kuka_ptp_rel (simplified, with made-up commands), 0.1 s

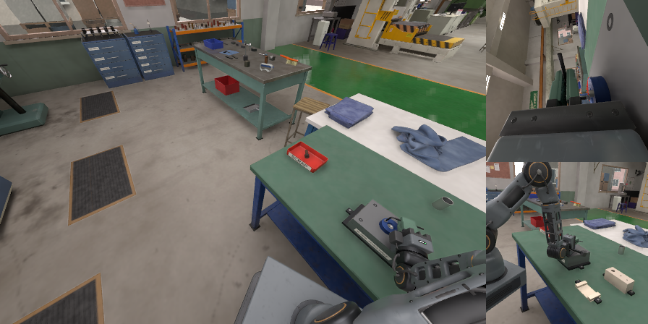R joints 40 36 135 140 83 -85, 479 -192 125, 100 0 0, 0 0 -100, 4. Torso joints 507. Base. Camera 10 204 684, 60 32 -73, 47 -88 0

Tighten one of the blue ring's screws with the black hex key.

PTP_REL {A1 0.17, A2 -0.04, A3 -0.29, A4 -0.71, A5 -0.37, A6 0.37}
GRIP(0.0)
